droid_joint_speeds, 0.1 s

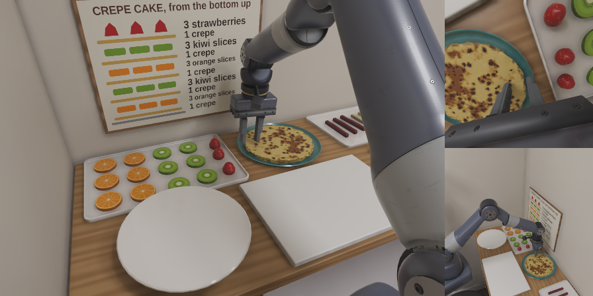R joints 26 55 61 3 65 -2, 576 -244 40, 1 4 -100, 43 90 4, 30. Torso joints 507. Base. Camera 107 256 437, 64 -55 -53, -65 -76 -1

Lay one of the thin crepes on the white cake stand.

[0.00, 0.06, 0.03, 0.00, -0.08, -0.01, 0.72, 0.001, 0.000, 0.000, 0.00]
